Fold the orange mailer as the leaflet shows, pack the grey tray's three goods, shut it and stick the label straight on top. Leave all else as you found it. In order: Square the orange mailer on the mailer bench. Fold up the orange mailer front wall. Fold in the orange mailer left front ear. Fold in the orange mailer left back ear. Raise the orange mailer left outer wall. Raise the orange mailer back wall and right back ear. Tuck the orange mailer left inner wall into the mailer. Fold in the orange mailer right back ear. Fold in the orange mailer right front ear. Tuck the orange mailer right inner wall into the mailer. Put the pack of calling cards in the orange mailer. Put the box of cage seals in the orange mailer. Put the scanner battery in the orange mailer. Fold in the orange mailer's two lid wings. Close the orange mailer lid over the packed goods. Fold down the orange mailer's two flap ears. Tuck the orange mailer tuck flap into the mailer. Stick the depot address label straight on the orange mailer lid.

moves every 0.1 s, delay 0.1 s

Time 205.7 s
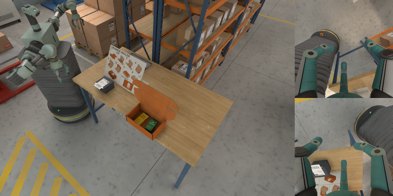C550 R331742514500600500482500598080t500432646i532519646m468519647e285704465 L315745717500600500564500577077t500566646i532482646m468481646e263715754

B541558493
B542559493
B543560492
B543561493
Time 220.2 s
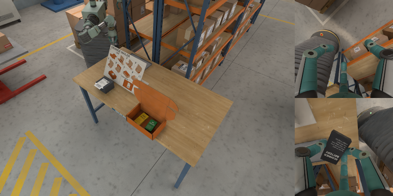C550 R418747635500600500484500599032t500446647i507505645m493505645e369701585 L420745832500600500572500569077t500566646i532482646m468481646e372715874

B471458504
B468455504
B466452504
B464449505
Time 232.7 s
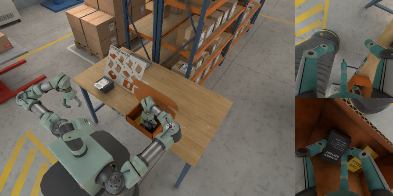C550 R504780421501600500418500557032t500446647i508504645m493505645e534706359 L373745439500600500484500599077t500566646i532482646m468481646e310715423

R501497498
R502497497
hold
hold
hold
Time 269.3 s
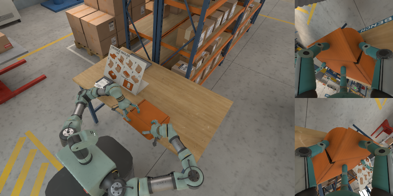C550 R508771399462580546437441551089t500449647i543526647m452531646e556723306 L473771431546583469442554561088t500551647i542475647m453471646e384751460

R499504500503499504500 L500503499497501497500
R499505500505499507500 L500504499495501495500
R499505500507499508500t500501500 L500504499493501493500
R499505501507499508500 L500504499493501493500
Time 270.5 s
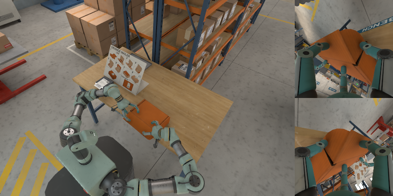C550 R508772399458576550439436546092t500446646i544526646m453530647e557727303 L473771432551579466446560559088t500553647i543475647m454472646e381754459

L500498498502500508500m501502501
R498500499495500500500t500501500 Lt500504500i505498500m498500501
Rm502497500 L499501499499500502500
R499502499498500500500t500496500i503501500m500498500 L500502499500500501500
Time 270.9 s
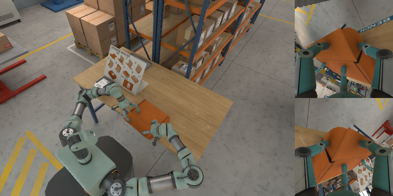C550 R508771399463582544437443552090t500449646i544526646m453530647e556721307 L473770431543585470440552561088t500551647i544475647m454472646e385749460

R499503500501500498500 L500502500502500499500t500502500i503498500m498500500
R499504500503500496500 L500503500504500498500m498501500
R499505500503500495500t500498500i504501500m499498500 L499503500505500497500t500501500
R499504500502500495500 L499503499505500497500
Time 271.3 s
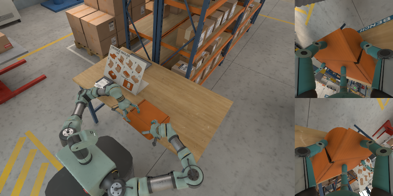C550 R508771399464582545436444552094t500445646i546528646m453530646e556721307 L474771431545585471441552561095t500555647i548472647m452471646e384750460

Ri504500501m498497501 Lm499502501
R500503500500500498500
R500502500i502498500m499496501 Lm500502500
L500501500i501501500m500502500
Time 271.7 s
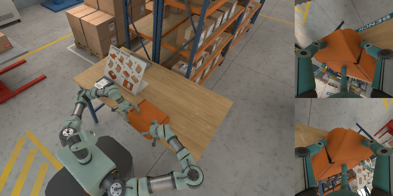C550 R508772399468582547433445550098t500444646i549530647m451530646e556721307 L473771431547584475442551564097t500556647i548471646m451471647e383750460

Li501502500
R500503500500500497500i500497500m500495500 L500502500503500500500
R501505501503501492500 L500503501509499498500
R501506501505502487500i499496500 L501505502514499496500m500502500
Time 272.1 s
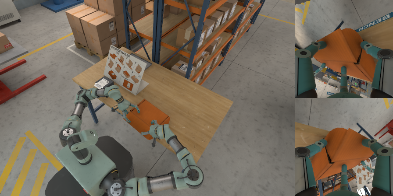C550 R508772399470582548432446549099t500444646i550530646m451530646e556720307 L474771431548584476443551565097t500556647i549471646m451472647e383750460

R501506501505502484500i499496501m499494501 L501505501517498495500
R501506501505503483500 L500505501517498495500i499503501m500503500
R501505501505503484500i498495501 L500504501516497496500m501502500
R501505501504503488500 L500503501513497497500i499504501m501500500
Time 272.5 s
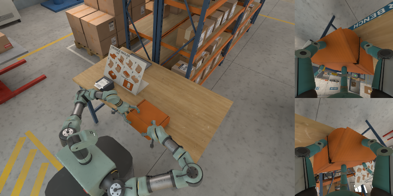C550 R509773400485583554425455547099t500444646i550529647m450528647e555717308 L474773432553584492444542571097t500556647i549470646m451473647e382749460

R501503500502502493500m502495500 L500502500508498498500
R501502500m502496500 Li499504500
Ri498496500 Li499504500
Rm502497500 Lm501499500
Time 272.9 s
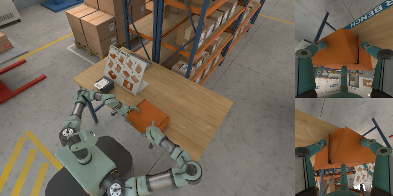C550 R509774400495581558421461547097t500444646i550528647m450527647e554715310 L474774433556583502444536574096t500556647i549471647m451473647e382749460

Rm503497500 Li499504500
R503496497t500506500i494496499m501500500
R505485492t500511500i490494500m501501500e498489490
R511471494499499500500t500501500i499500500m502500500 Li499505500
R517458505499494502500t500505499i491496499m513494499
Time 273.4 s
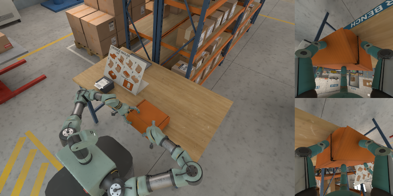C550 R511771399495582557421461548087t500452647i543524647m451528647e554714309 L474774433556583502444536574096t500556647i549471647m452472647e382749460

R521453521499490504500t500506499i490495499m515492499
R520456534499487505500t500504500i496498500m503499500 L499500501
R516466543499487505500t500503500i496498500m504498500
R510478552499486505500t500499501i503502501m499501501
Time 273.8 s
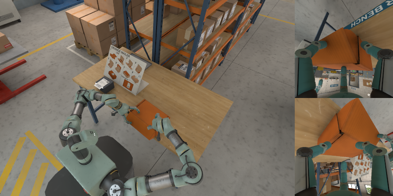C550 R518756407484582555418458539073t500455646i537521646m461523646e552709307 L474774433556583502444536574096t500556647i549472647m452472647e382749460

R506489559500486505500i502501500
R503496563500487505500m499500500
R501501562500488505500 Li498503500m500501500
R499505560500488505500
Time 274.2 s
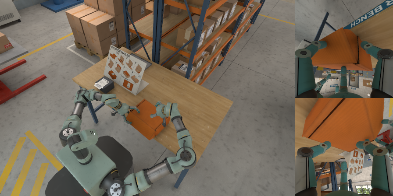C550 R520752428469581550415453525074t500455647i539522646m461522647e549711327 L474774433556583502444536574096t500556647i549472647m452471647e382748460

R497510557500488505500
R492518551500489504500 Li497503500
R489525541500491503500
R489527523 Lm500501500
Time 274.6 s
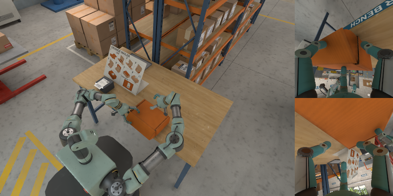C550 R518757449457579543416447512074t500455647i539522646m461522647e538717351 L474774433556583502444536574096t500556647i549472646m451472647e382748460

R492524506501498501500
R495517495
R497509493
R497503495
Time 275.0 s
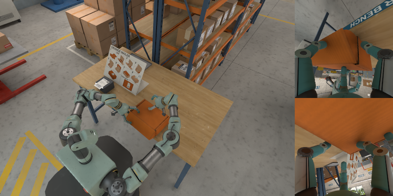C550 R515765452454578542416446509074t500455647i538523646m461522647e535724357 L474774433556583502444536574096t500556647i549472646m451472646e382748460

hold
Ri505500501
hold
Ri507500502 Li497503501
R499501499 L499496501t500495500i493504500
Ri508500502 L493486503t500498500i498501500m502501500
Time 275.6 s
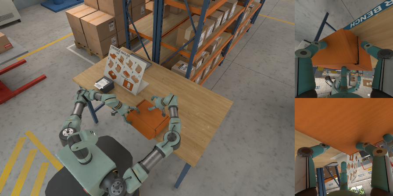C550 R515766451454578542417446509072t500455647i535523646m461522647e536724356 L474774433556583502444536574096t500556647i548472647m451472646e382748460

Ri509500502 L489475502502501502500t500495500i491505500m509505500
L488468494504505507500t500494500i490506500m511506500
Ri510500501 L492467484507509512500t500493499i489507499m511506499
Ri510499501 L496471476508511514500t500490499i489507499m512506499
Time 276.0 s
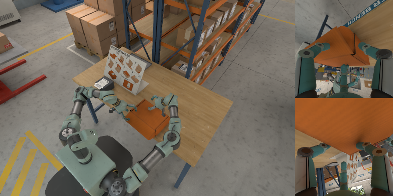C550 R515765451454578542417446509073t500455647i536523647m461522647e536724356 L470766433552585503445531577078t500549647i539477646m460477646e381743461

R499502498i510499501 L501477471509512515500t500499500i501499500m500499500
Ri511499501 L507488466509512516500t500500501m497498501
L514498463509512516500i505497501
Ri512499501 L520510461508512516500
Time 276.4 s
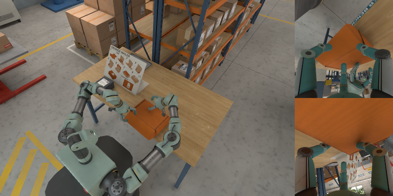C550 R515765451454578542417446510074t500455647i537523647m461522647e536724356 L471759422535593507453511588072t500545647i537478646m463478647e395727459

Ri512498501 L525517461508512515500
L526522463508511514500
L524525469507509512500
R498502497i512497500 L516527482504506507500
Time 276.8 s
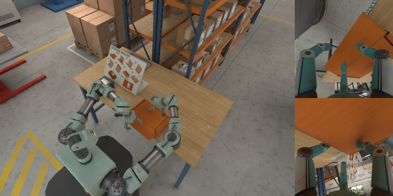C550 R515765451454578542417445510074t500455647i537524647m461522647e536724356 L479766409518597513466494594073t500545647i539477647m462478647e418719452

Ri513497500 L509527494
L506524505
Ri511496500 L507520509500500500500
Ri511496500 L510517512
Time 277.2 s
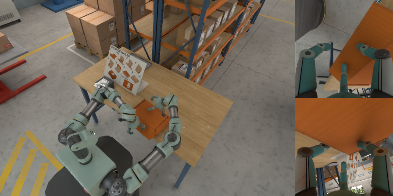C550 R514765451454578542417445510076t500455647i540524647m461522647e536724356 L483775407515598515470490595073t500545647i539477647m462478647e427722448

L512515513m499500500
R500503499500501499500i509496501 L513514515t500501500
L514512516
L515509517t500503500
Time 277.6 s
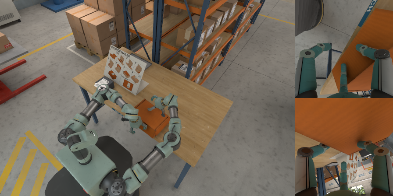C550 R514765451454578542417445510076t500455647i540523646m461522647e536724356 L487779411514598516469489595071t500542646i539477647m463477646e427725449

R499503499 L514506515t500504501m497501500
L509504511t500506501m496502500
Rt500502499i509496500 L505502507
Rt500502499i508497500 Lt500506501m493503500
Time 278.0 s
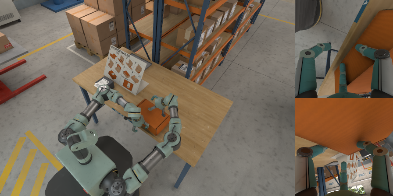C550 R515765451455578543416446510076t500453647i539522647m461522647e536724356 L490781414514598516470489595070t500542646i539477647m465475646e428727449

Rt500504500i498497500m505498500 Lt500507501
Rt500508499i491495499m509495499 Lm492503501
R498502498t500512498i486492497m513492497 L501501502t500508502m491504501
R498499499t500510498i489493498m508495498 L494501495m490504501
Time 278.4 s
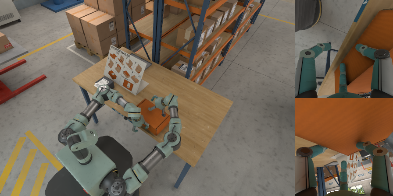C550 R515765451455578543416446509069t500453647i535522646m467519646e536724356 L490781414515598516470489595071t500543646i539477647m465475646e427727449

R499490500t500506500i498497500m501500500 L485496491t500508501m490505500
R501469501t500502500i505501501m495503501 L474481496m491503500
R506453496t500500501i507503502m493504502 L466465504t500500499i498501499m502501499
R512455478t500496501i509505502m491505502 L462457512t500488498i488507498m516504498
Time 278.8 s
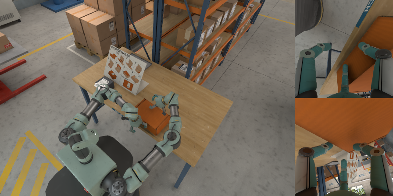C550 R516760452454578542416446510059t500459646i531518645m469518645e535722357 L485778413515598515470490595080t500551647i539478647m455480647e425726450

R516468464i507504501m493504501 L465460516t500477495i476514492m530512492
R514484470 L479474511t500498500i504498501m500497501
R507493485 L492488505m490493502
hold
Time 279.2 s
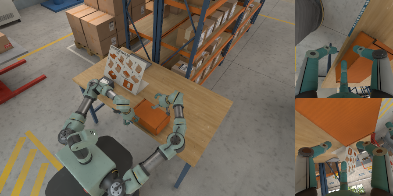C550 R521749443455578543416446510073t500456647i538522647m462522647e539714348 L474766417515598515470490595045t500535645i524486643m475486643e413717453

hold
Li502499500
hold
R500498496 L498497500
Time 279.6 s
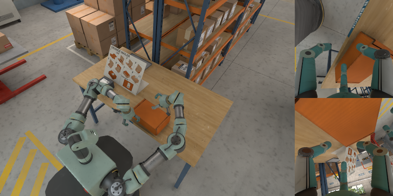C550 R521749442455578542416446510074t500455647i539523647m461522647e539714348 L474765418514598515470490595073t500545647i539478647m461478646e412717453

R507492482 L489487508
R515484464 L477474518
R520477451 L468465525
R520477448500499499500 L466463525
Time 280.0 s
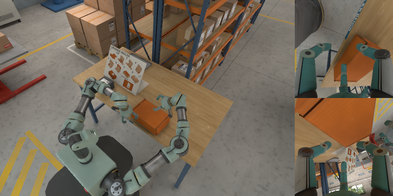C550 R525746435455578543416446510074t500455647i539523647m461522647e542713342 L469760422515598515470490595073t500545647i539478647m461478646e407715454

R514484463 L476474518
R507493482 L489487509
hold
hold
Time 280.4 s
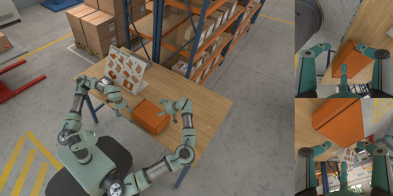C550 R529741423455579542416447510074t500455647i539523647m461522647e547710330 L462752428515598515470490595073t500545647i539478647m461478646e395710455

hold
hold
hold
R499498499 L498499499
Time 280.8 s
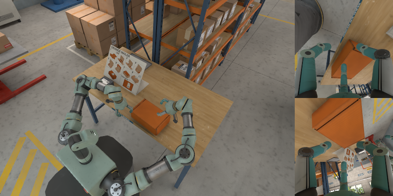C550 R529741423455579542416447510074t500455647i539523647m461522647e547710330 L462752428514598515470490595073t500545647i539478647m461478646e395709455

R498498499
hold
hold
hold
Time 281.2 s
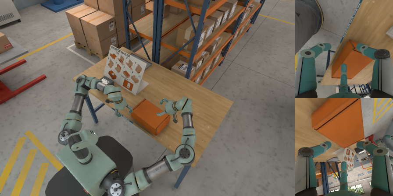C550 R529741423455579542416447510074t500455647i539523647m461522647e547710330 L461752428514598515470490595073t500545647i539478647m461478646e395709455

hold
B498499508
B494497523
B490494540
B487492554
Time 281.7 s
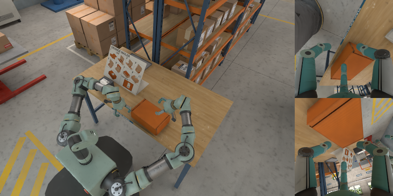C550 R525741426453579540416447506074t500455647i539523647m461522647e547710332 L457752429514598515466490593073t500545647i539478647m461478646e390709453

B485490563
L499498499 B484489567
B484490566
B485491559
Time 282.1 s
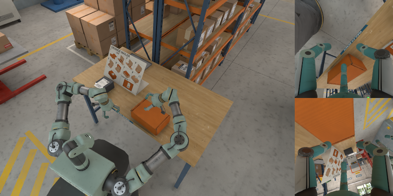C550 R503741436447579530416447490074t500455647i539523647m461522647e543710347 L436752426511598518449490585073t500545647i539478647m461478646e368709439

B488493548
B492495533
B497498516
hold
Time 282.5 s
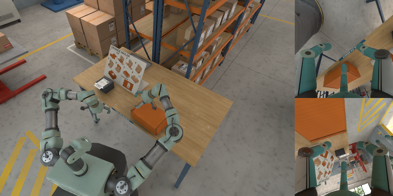C550 R488741440443579524418447480074t500455647i539523647m461522647e538710360 L423752422509598519439490578073t500545647i539478647m461478646e351709424

hold
hold
hold
R508499494501497496500t500503500i498499500m502499500 L493499509505506500500t500497500i498501500m502501500
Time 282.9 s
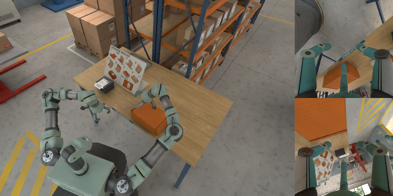C550 R487741441443579523418447479074t500455647i539523647m461522647e537710360 L422752423508598519438490578073t500545647i539478647m461478646e350709423

R518500493501494492500t500511500i491494500m510495500 L487500520510512499500t500489500i490505500m509505500
R524501492501493489500t500513500i490494500m510494500 L482501528513516499500t500488500i489506500m510506500
R524501491501492489500t500512500i489494500m511494500 L481500529513517499500t500488500i489506500m510506500
R524501490501492489500i495497500m505497500 L481500530513517499500t500494500i495503500m510505500
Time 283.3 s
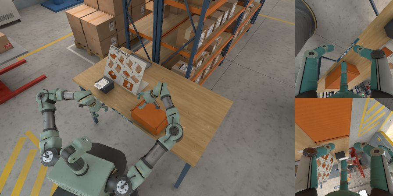C550 R494742439449584520415455473054t500467647i531518647m470518647e537708359 L418752430513595529450481585054t500534647i530482647m469482647e344710422

R526501490501492489500i495497500m504497500 L482500529514517499500t500494500i495503500m504502500
R525501491501492488500t500504499i496498499m504498499 L482501529514516499500i496503500m504502500
R525501491501492488500t500501500i498499500m502499500 L482501529514516499500t500495499i494504498m504502499
R524501490501492488500 L482500529513516499500t500499500i498501500m502501500
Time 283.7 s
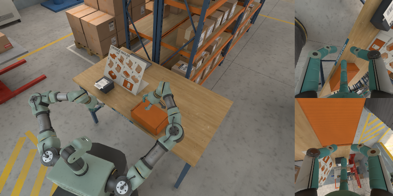C550 R504743435460590517413468464041t500473647i525514646m475514646e538705357 L412753442522589541469467589039t500527647i524486647m476486647e332714418

R525501490501492489500t500499500 L482500530514517499500
R525501490501492489500 L482500529514517499500
R525501490501492489500 L482500529514517499500t500501500
R524501490501492488500 L482500529514516499500
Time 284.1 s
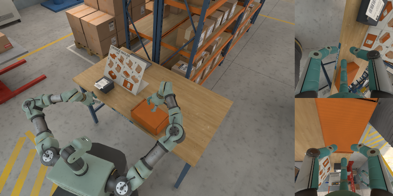C550 R513744432472595514413481454041t500472647i525514647m475514647e538702355 L406753454533581549487452587037t500526647i523487647m477486647e320721414

R524501490501492488500 L482500530514516499500
R525501490501492489500 L481501530514516499500
R526502491501492489500 L482501530513517499500
R526502490501492489500 L482501530513517499500
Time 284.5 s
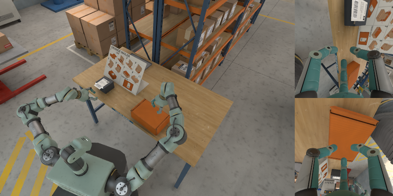C550 R521745429483598513416492446041t500472647i525514647m475514647e539699352 L400753464543572554502440580037t500527647i523487647m477486647e311729408

R525502490501492488500 L482500530514517499500
R525501490501492488500 L482500529514517499500
R525501490501492489500 L482500529514517499500
R525501490501492489500 L482500530514516499500
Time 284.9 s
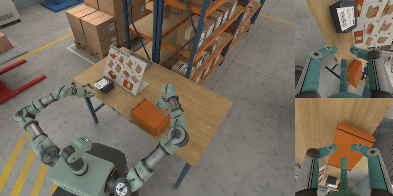C550 R532746425497599513423506437041t500472647i525514647m475514647e540697348 L393754477558561554519426564037t500527647i523487647m477486647e306734403

R525502490501491489500 L482501531514516499500
R525502490501491489500 L482500531514516499500
R524502490501492489500 L483500528513516499500
R516500493 L489499519510511499500
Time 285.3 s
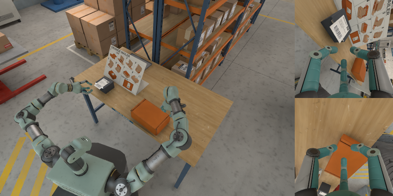C550 R541747422508599514431516430041t500472647i525514647m475514647e542697344 L388754487568553551528417548037t500527647i523487647m477486647e305738403

hold
hold
hold
hold
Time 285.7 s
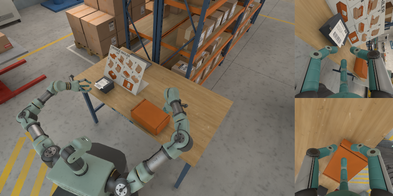C550 R545747421514598515435520427041t500472647i525514647m475514647e543696342 L385754492574548548531413538037t500527647i523487647m477486647e306740404

hold
hold
R501500499
R501500500 L501498499
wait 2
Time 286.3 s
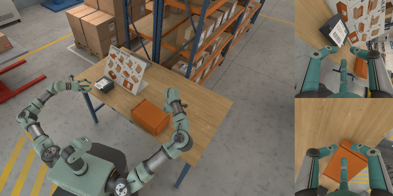C550 R545747421514598515435520427041t500472647i525514647m475514647e543696342 L385754492573548548531413538037t500527647i523487647m477486647e306740404

hold
L502515501502500498500
L504530504505500496500
L505540507507501495500
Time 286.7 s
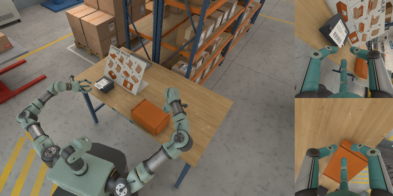C550 R545747421514598515435520427041t500472647i525514647m475514647e543696342 L386757493574546549530412537037t500527647i523487647m477486647e306741404

L506536509508501494500
L509529511507500494500
L511521512506500495500e512519509
R501499498 L514511514504500497500e515511512
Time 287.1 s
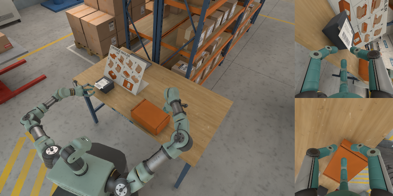C550 R545747421514598515435520427041t500472647i525514647m475514647e543697342 L389770497578536552524407529037t500527647i523487647m477486647e307750404

L514504515
L515499515
L513498514
L509499509
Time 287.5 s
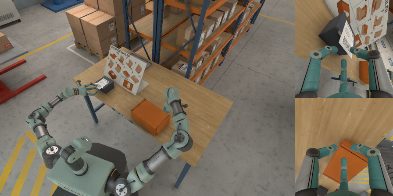C550 R545747421514598515435520427041t500472647i525514647m475514647e543697342 L394772502578533553522406527037t500527647i523487647m477486647e312753409

hold
hold
hold
hold
L500498499
